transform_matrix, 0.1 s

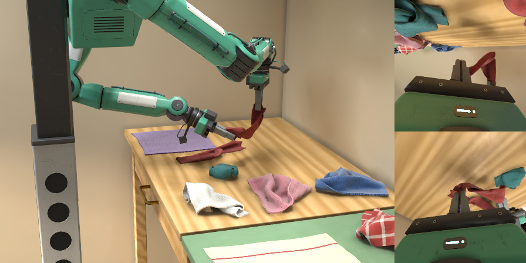R 588 100 323, -1 -1 -100, -56 -83 2, 3. L 464 24 248, 83 -38 -42, 47 88 13, 2. Base. Camera -136 -1748 846, 25 92 -30, 97 -26 0
right matrix: 0.826 -0.564 -0.013 0.588 -0.564 -0.826 -0.010 0.100 -0.005 0.016 -1.000 0.323; gripper: 0.003
left matrix: -0.315 0.465 0.827 0.464 0.301 0.876 -0.378 0.024 -0.900 0.130 -0.416 0.248; gripper: 0.002
base: 0.000 0.000 0.000

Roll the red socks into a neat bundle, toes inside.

right matrix: 0.900 -0.436 -0.017 0.590 -0.437 -0.900 -0.010 0.102 -0.011 0.017 -1.000 0.338; gripper: 0.004
left matrix: -0.317 0.462 0.828 0.468 0.301 0.877 -0.374 0.024 -0.899 0.131 -0.417 0.248; gripper: 0.000
